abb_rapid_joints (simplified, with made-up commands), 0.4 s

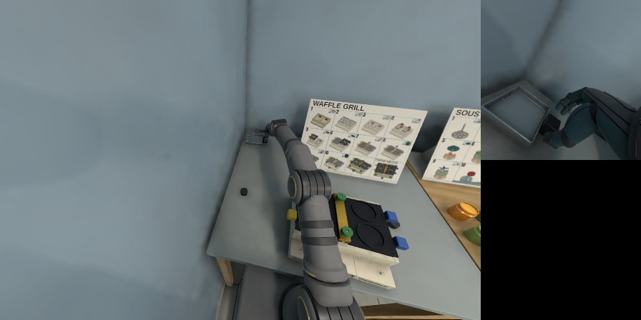R joints -14 57 3 45 -9 28 24, 731 190 39, 20 21 -96, 98 -2 20, 42, tips 12 12 105, 20 67 106, 5 67 106. Torso joints 449. Base. Camera 20 176 563, 69 15 -71, 21 -98 0
MoveAbsJ [-13.7,56.6,2.5,45.2,-8.8,28.4,24.1], v10, fine, tool0;
g_MoveTo 42.3;
Set_thumb [12.4,11.8,104.7];
Set_index [20.2,66.6,105.8];
Set_middle [5.2,66.8,105.5];
Set_torso [449.0];
Set_base [0.0,0.0,0.0];

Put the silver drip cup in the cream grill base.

MoveAbsJ [-13.8,57.5,2.2,46.6,-8.9,26.1,24.4], v40, fine, tool0;
g_MoveTo 42.4;
Set_thumb [12.2,12.3,104.9];
Set_index [20.3,66.5,105.8];
Set_middle [5.6,67.1,105.5];
Set_base [0.1,0.0,0.0];
